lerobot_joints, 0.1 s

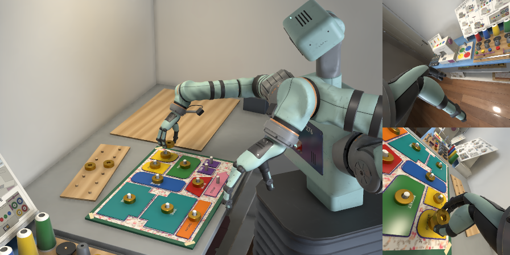R joints -27 63 31 106 107 -68 -14, 332 -526 71, 1 -1 -100, 93 36 0, 34, tips 13 15 104, 20 61 105, 6 61 105. L joints 3 125 36 121 128 -88 86, 410 290 394, -1 0 -100, -98 -18 1, 81, tips 13 10 103, 18 -89 104, 3 -90 105. Torso joints 221. Base. Camera 744 933 885, -29 -85 -44, -95 32 0
{"right_j1.pos": -26.9, "right_j2.pos": 63.2, "right_j3.pos": 31.4, "right_j4.pos": 105.9, "right_j5.pos": 107.3, "right_j6.pos": -67.6, "right_j7.pos": -14.4, "right_grip.pos": 42, "right_thumb_x.pos": 13.0, "right_thumb_y.pos": 14.7, "right_thumb_z.pos": 104.4, "right_index_x.pos": 20.5, "right_index_y.pos": 61.3, "right_index_z.pos": 105.3, "right_middle_x.pos": 5.6, "right_middle_y.pos": 61.3, "right_middle_z.pos": 105.0, "left_j1.pos": 3.2, "left_j2.pos": 124.6, "left_j3.pos": 36.3, "left_j4.pos": 121.3, "left_j5.pos": 128.1, "left_j6.pos": -87.8, "left_j7.pos": 86.2, "left_grip.pos": 100, "left_thumb_x.pos": 12.7, "left_thumb_y.pos": 10.4, "left_thumb_z.pos": 103.3, "left_index_x.pos": 17.8, "left_index_y.pos": -89.1, "left_index_z.pos": 104.3, "left_middle_x.pos": 3.4, "left_middle_y.pos": -89.5, "left_middle_z.pos": 105.2, "t1.pos": 221.2, "forward.pos": 0.0, "left.pos": 0.0, "turn_left.pos": 0.0}

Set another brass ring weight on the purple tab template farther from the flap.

{"right_j1.pos": -36.1, "right_j2.pos": 58.0, "right_j3.pos": 36.5, "right_j4.pos": 115.1, "right_j5.pos": 112.9, "right_j6.pos": -71.2, "right_j7.pos": -22.4, "right_grip.pos": 24, "right_thumb_x.pos": 13.8, "right_thumb_y.pos": 26.2, "right_thumb_z.pos": 102.5, "right_index_x.pos": 19.8, "right_index_y.pos": 55.8, "right_index_z.pos": 104.2, "right_middle_x.pos": 5.4, "right_middle_y.pos": 55.7, "right_middle_z.pos": 103.2, "left_j1.pos": 3.2, "left_j2.pos": 124.6, "left_j3.pos": 36.3, "left_j4.pos": 121.3, "left_j5.pos": 128.0, "left_j6.pos": -87.8, "left_j7.pos": 86.2, "left_grip.pos": 100, "left_thumb_x.pos": 12.7, "left_thumb_y.pos": 10.4, "left_thumb_z.pos": 103.3, "left_index_x.pos": 17.8, "left_index_y.pos": -89.1, "left_index_z.pos": 104.3, "left_middle_x.pos": 3.4, "left_middle_y.pos": -89.5, "left_middle_z.pos": 105.2, "t1.pos": 221.3, "forward.pos": -0.1, "left.pos": -0.1, "turn_left.pos": 0.0}
